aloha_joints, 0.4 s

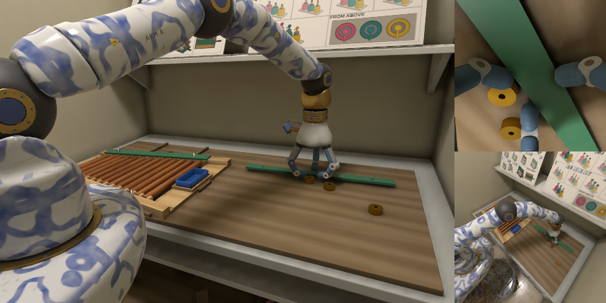R joints 20 64 -12 60 12 57 25, 608 -264 820, 0 0 -100, 55 -84 0, 38, tips 0 -25 132, 28 16 133, -22 12 131. Torso joints 538. Base. Camera -131 -392 1147, 84 43 -32, 44 -90 -5
[0.349, 1.110, -0.204, 1.049, 0.214, 0.999, 0.436, 0.27, 0.000, -0.025, 0.132, 0.028, 0.016, 0.133, -0.022, 0.012, 0.131, 0.538, 0.000, 0.000, 0.000]

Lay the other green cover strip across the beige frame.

[0.244, 0.885, -0.218, 1.379, 0.213, 0.897, 0.500, 0.17, 0.000, -0.023, 0.132, 0.022, 0.011, 0.131, -0.019, 0.013, 0.131, 0.539, 0.000, 0.000, 0.000]
